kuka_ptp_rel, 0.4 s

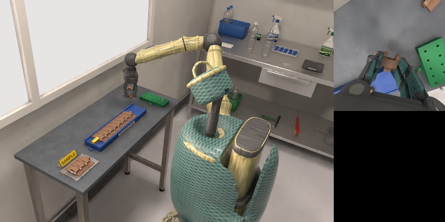R joints 148 41 28 104 128 69 75, 713 -320 89, 1 1 -100, -67 -74 -1, 42. Torso joints 473. Base. Camera -268 1087 1100, 38 -75 -55, -86 -50 9

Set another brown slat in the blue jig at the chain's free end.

PTP_REL {A1 -1.20, A2 2.99, A3 4.67, A4 2.94, A5 -3.38, A6 2.41, A7 -21.72}
GRIP(31.3)
